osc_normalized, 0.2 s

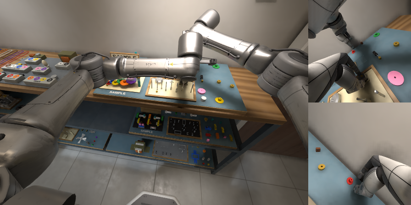R 862 -72 932, 0 0 -100, 98 18 0, 11, tips 15 31 135, 16 70 136, 7 47 80, -11 44 72. L 659 -54 913, 0 0 -100, -100 2 0, 3, tips 17 -38 133, 17 -66 135, 7 -49 68, -11 -47 60. Base. Camera 136 12 1297, 67 11 -74, 16 -99 0

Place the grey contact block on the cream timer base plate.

[0.000, 0.000, 0.000, 0.000, 0.000, 0.000, 0.78, 0.000, 0.000, 0.000, 0.000, 0.000, 0.000, 0.000, 0.000, 0.000, 0.000, 0.000, 0.000, -0.002, -0.004, -0.017, 0.000, 0.000, 0.000, 1.00, 0.000, 0.000, 0.000, 0.000, 0.000, 0.000, 0.000, 0.000, 0.000, 0.000, 0.000, 0.000, 0.000, 0.000, 0.000]
